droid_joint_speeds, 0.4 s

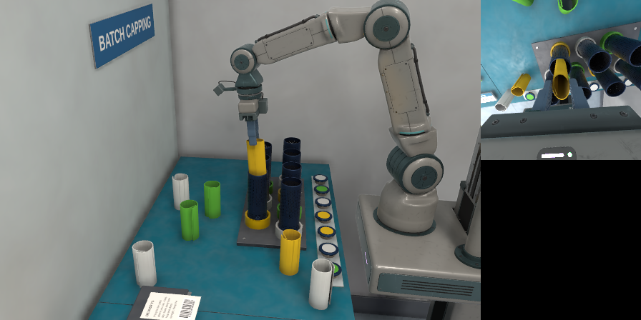R joints -12 14 -23 101 5 72 -8, 489 -53 291, -11 1 -99, -6 -100 0, 29. Torso joints 488. Base. Camera 369 1061 756, 13 -89 -43, -99 -14 0

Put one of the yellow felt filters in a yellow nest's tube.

[0.01, -0.02, 0.03, 0.46, 0.04, -0.63, -0.03, 0.77, 0.000, 0.000, 0.000, 0.000]
